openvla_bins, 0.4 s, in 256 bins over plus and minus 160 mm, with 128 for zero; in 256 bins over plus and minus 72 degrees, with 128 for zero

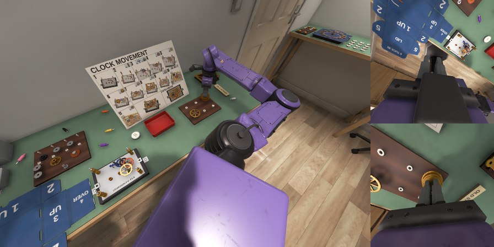R 116 -174 715, 0 59 81, 22 -79 57, 8. L -385 144 158, 0 59 81, 52 -69 51, 18. Base. Head -59 54. Camera 529, 0 -59 -81

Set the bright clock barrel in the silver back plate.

127 117 109 128 128 128 0 128 128 128 128 128 128 49 128 128 128 128 128
